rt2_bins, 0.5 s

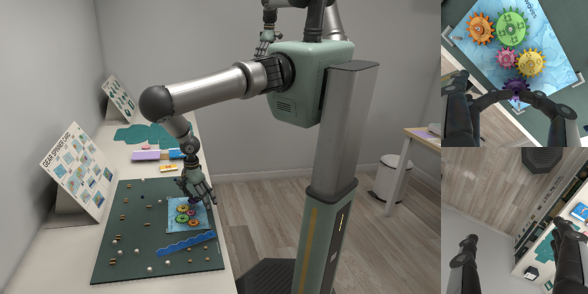R 557 -404 487, 0 0 -100, 0 100 0, 126, tips 0 -75 145, 23 74 147, 0 74 147, -23 74 147. L 267 369 45, -6 -1 -100, 97 24 -6, 8, tips 0 16 129, 23 -82 143, 0 -10 131, -23 -83 142. Base. Camera -521 987 744, 65 -63 -42, -69 -72 1

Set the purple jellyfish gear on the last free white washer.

0 128 128 128 128 128 128 0 128 128 128 128 128 128 128 128 128 128 128 128 127 129 123 128 127 100 255 128 128 128 128 128 128 128 128 128 128 128 128 128 128 128
